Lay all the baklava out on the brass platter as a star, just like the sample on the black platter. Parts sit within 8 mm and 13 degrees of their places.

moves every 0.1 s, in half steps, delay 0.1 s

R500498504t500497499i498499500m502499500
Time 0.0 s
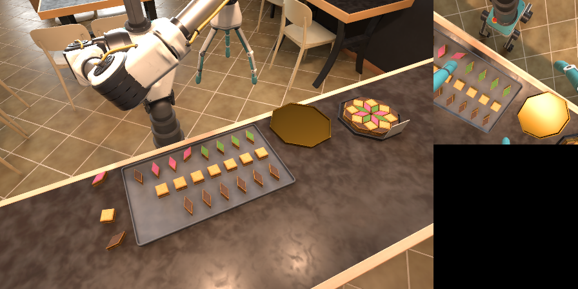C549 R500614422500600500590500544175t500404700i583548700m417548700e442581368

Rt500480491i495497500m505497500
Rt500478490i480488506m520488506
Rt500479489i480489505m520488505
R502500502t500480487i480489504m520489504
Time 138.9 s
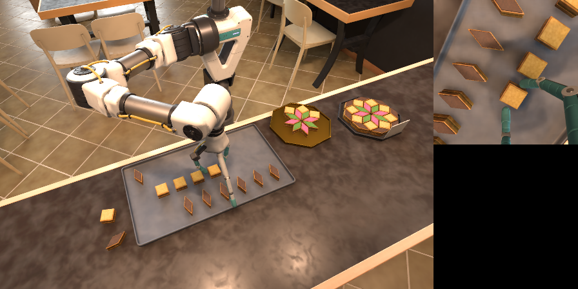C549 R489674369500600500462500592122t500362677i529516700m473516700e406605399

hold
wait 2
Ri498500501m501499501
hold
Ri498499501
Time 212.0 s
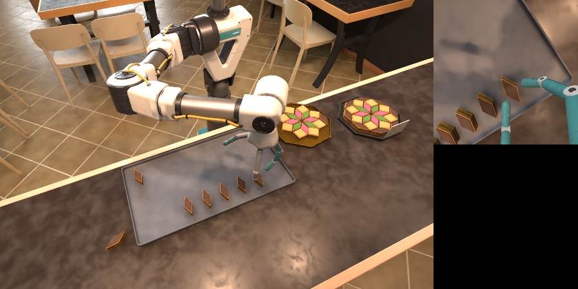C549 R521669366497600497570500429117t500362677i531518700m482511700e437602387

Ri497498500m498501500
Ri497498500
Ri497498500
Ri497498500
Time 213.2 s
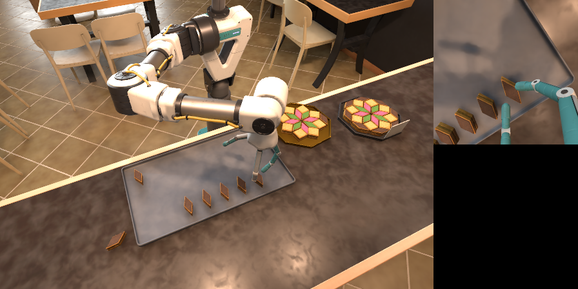C549 R521671366496600497570500429112t500362677i521512700m479512700e437602387

R502526504
hold
hold
hold
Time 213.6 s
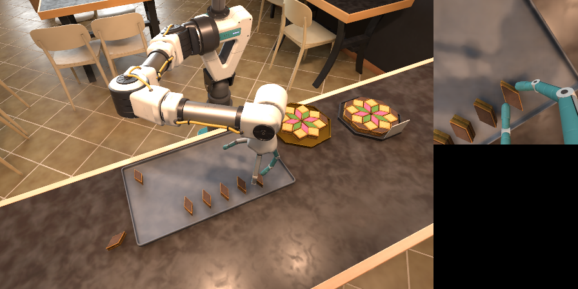C549 R521675367496600497570501429112t500362677i521512700m479512700e437604387

hold
Ri498499501m502499501
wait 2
Ri498499501m502499501
hold
Ri498499500m502498500
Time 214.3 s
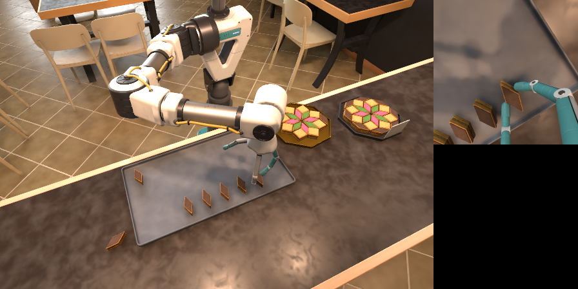C549 R521675367496600497570500429108t500362677i519511701m481511701e437605387

Ri497498500m503498500
Rm504497499
Ri496498500m504498499
Ri496498499m504499499
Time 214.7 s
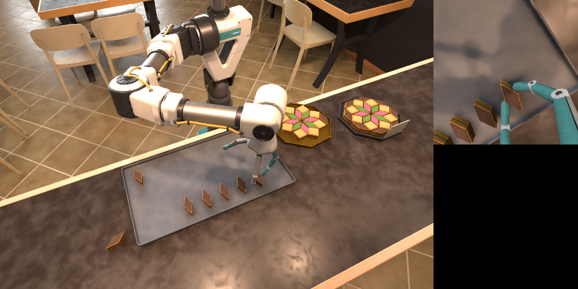C549 R521675366496600497570500429106t500362677i518510702m483509702e437605387

hold
hold
R500474502i496500499
R504450504500502500500
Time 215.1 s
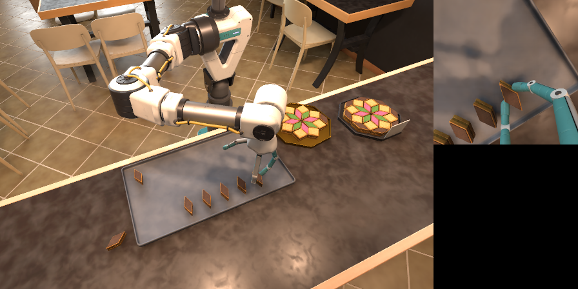C549 R521675366496600497570500429105t500362677i517509702m483509702e437605387

R519434514500508500500e516466503
R540434527500516500500e534468501
R568446548500526500500e558468499
R593460564500536500500e583476497
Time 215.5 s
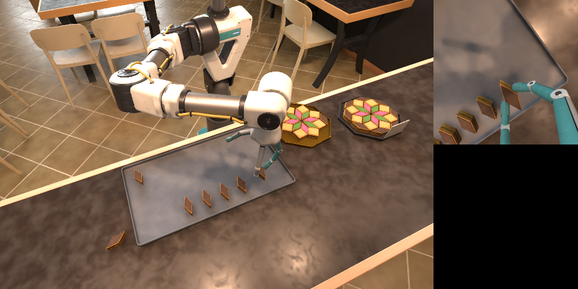C549 R524666368496600497567500425105t500362677i517509702m483509702e439600387

R616476580498546500500e604478499
R629488589498552500500e624482503
R638494596500556500500e630486509
R640496598500556500500
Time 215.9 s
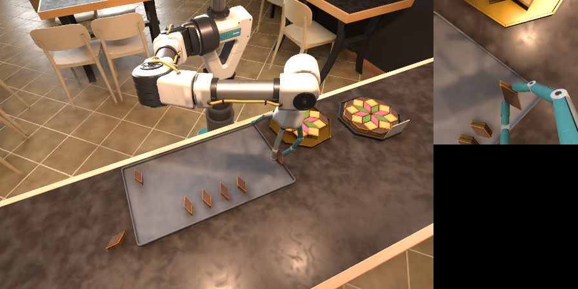C549 R542662380495600498546500411105t500362677i517509702m483509702e455596387

R642498598500558498500
R642500598500558498500
R642500598498558498500
R640500598498558498500
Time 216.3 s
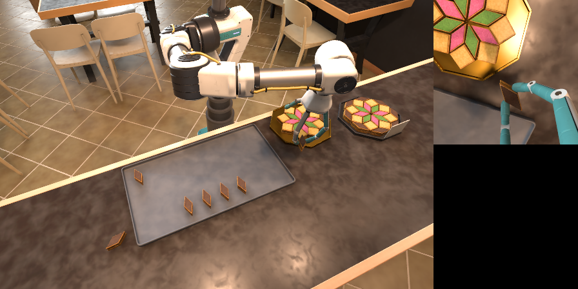C549 R565662395494600499517500401105t500362677i517510702m483509702e477594390

R633506594498554500500
R621516587500550498500e618508556
R600526571500540498500
R576532555500532498500
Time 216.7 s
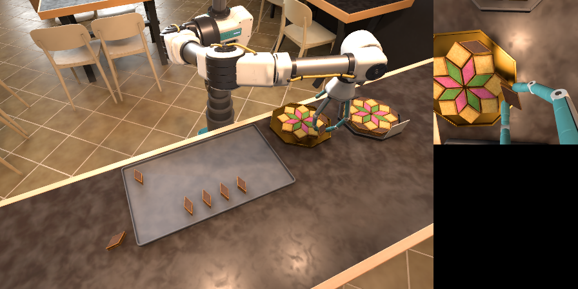C549 R585664409494600501487500401105t500362677i517510702m483509701e499595398

R547524534
hold
hold
hold
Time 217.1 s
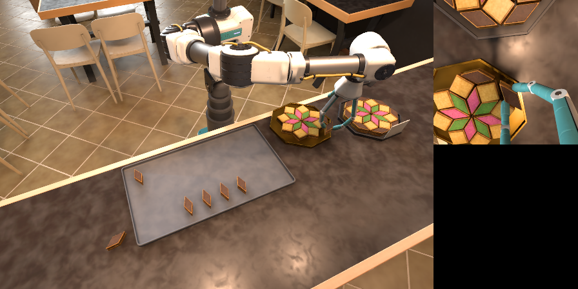C549 R593668414495600501476500403105t500362677i517510702m483509701e508597403

hold
R500512504498506498500
R499526506498510498500
R499534506
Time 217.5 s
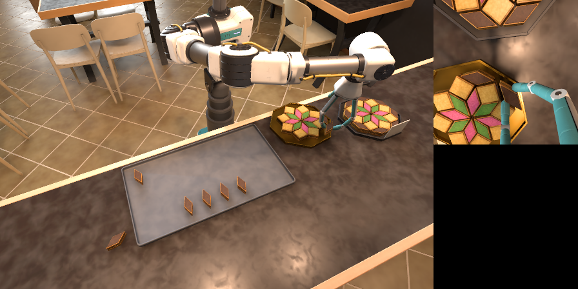C549 R593669414495600501475500403105t500362677i517510702m483509701e508597403

R500532504
R502524504
R504516502500502500500
hold
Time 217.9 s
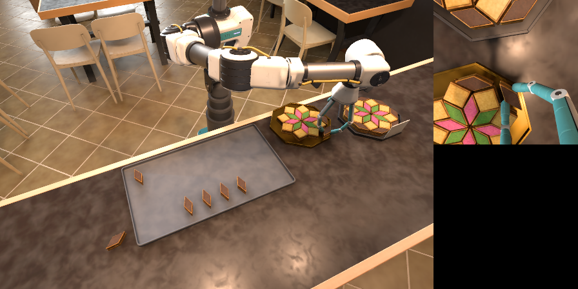C549 R593674414496600501472500404105t500362677i517510702m483509701e508599402

hold
hold
hold
Ri502501500m499502500
hold
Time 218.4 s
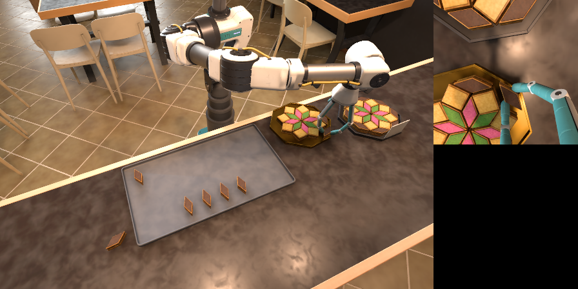C549 R594674414496600501471500404105t500362677i516509701m483509702e508600403

Rm500503500
Ri502501500m499502500
Rm498501500
Ri502501500
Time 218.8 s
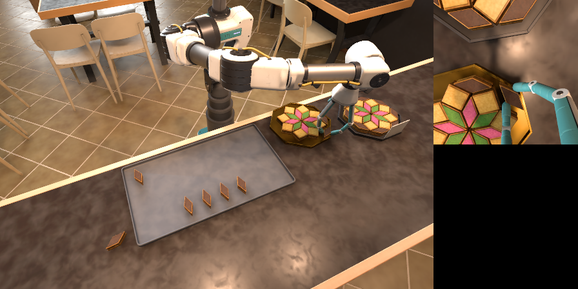C549 R594675414496600501471500404108t500362677i518511701m481512702e508600403

Ri502502500m498500499
Ri502501499
hold
Ri502501500m501499499
Ri503502500
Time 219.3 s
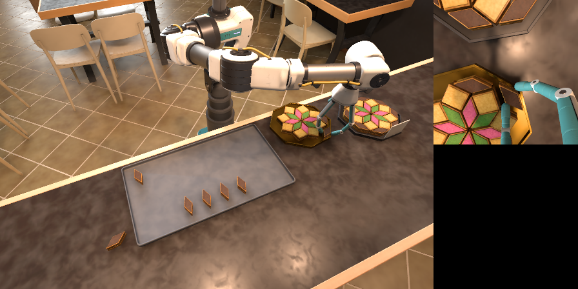C549 R594675414496600501471500404111t500362677i521512700m479512701e508600403

hold
Ri502501500
hold
R502498502501500506500
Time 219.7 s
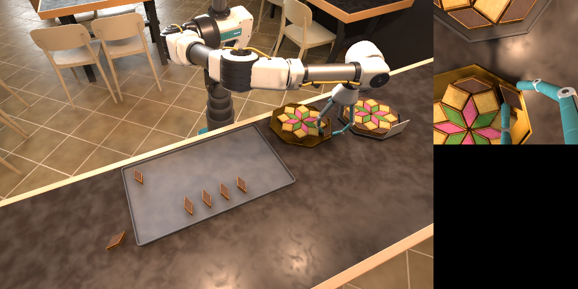C549 R594675414496600501471500404113t500362677i524514701m480511700e508600403

R504496502505500516500
R506494503508500529500
R506490504509500539500
R499490508509500535500i501501500
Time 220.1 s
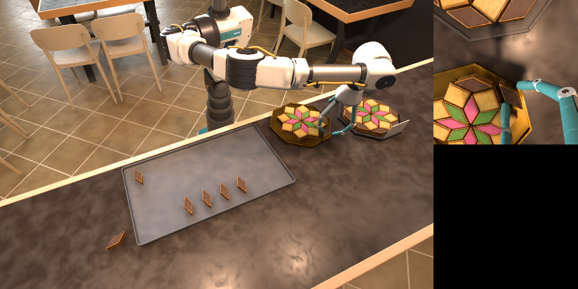C549 R594674414487599504471500404113t500362677i524514701m480511700e512601405

R491492511506500525500
R483494513
R479496508
R481498506
